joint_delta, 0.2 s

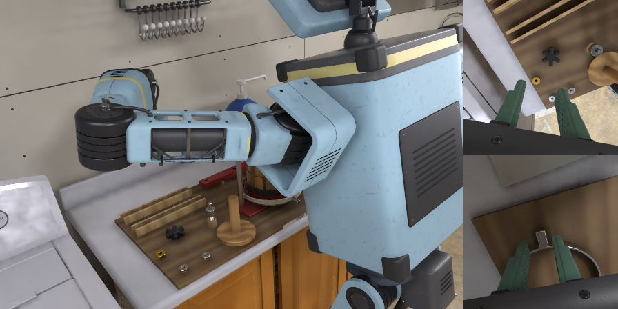R joints 106 53 -119 78 -81 64 -64, 512 -418 63, -1 1 -100, -100 5 1, 30. L joints 130 71 -111 114 -80 91 2, 400 377 263, 1 0 -100, -64 -77 -1, 38. Torso joints 496. Base. Camera -461 747 679, 73 -54 -42, -62 -78 -8

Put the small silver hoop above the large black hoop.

R472486500484494478487497 B500500500
